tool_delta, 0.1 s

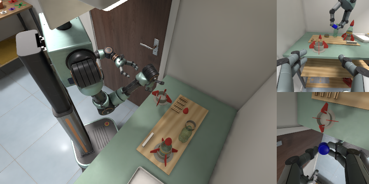R 110 849 725, 10 91 41, -28 42 -87, 22, tips 0 -19 145, 12 20 146, -12 20 146. L -14 902 892, 77 29 -57, -59 0 -81, 83, tips 0 51 146, 12 -50 146, -12 -50 147. Base. Camera 1060, 3 79 62, 100 -3 0

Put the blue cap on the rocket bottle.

R501500501500500500485t500513494i500489496m500488496 L500500501500500500501t500500500i500500500m500500500 B501502495
